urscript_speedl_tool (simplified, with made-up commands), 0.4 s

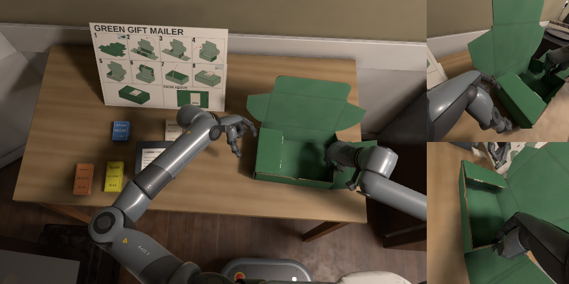R 360 1156 343, 11 99 -12, -60 16 79, 0, tips 16 40 123, 24 51 123, 6 45 64, -14 43 56. L 79 1109 406, 46 75 -48, -47 -26 -84, 49, tips 17 -2 124, 28 -90 125, 6 -44 75, -13 -40 67. Base. Camera 1213, -1 94 35, 100 2 0

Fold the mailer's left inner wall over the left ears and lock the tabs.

right: speedl(in_tool([0.000, 0.000, 0.000, 0.00, 0.00, 0.00]), a=5)
right: rq_move(255)
right: set_thumb([0.000, 0.000, 0.000])
right: set_index([0.000, 0.000, 0.000])
right: set_middle([0.000, 0.000, 0.000])
right: set_ring([0.000, 0.000, 0.000])
left: speedl(in_tool([-0.036, -0.043, 0.007, 0.13, 0.67, -0.60]), a=5)
left: rq_move(126)
left: set_thumb([0.000, 0.000, 0.000])
left: set_index([0.000, 0.000, 0.000])
left: set_middle([0.000, 0.000, 0.000])
left: set_ring([0.000, 0.000, 0.000])
set_base([0.000, 0.000, 0.000])
